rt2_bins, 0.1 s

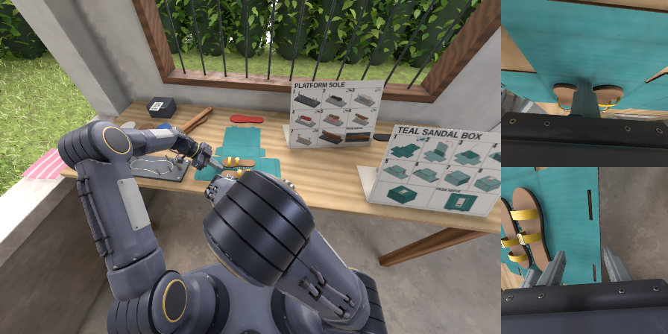R 414 77 17, 47 -3 -88, -88 5 -47, 56. L 551 136 18, -3 -67 -74, 100 -5 0, 0. Base. Head 0 51. Camera 49 1 634, 63 0 -77, 0 -100 0

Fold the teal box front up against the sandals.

0 131 128 127 128 128 128 125 128 128 127 128 128 128 254 128 128 128 128 128
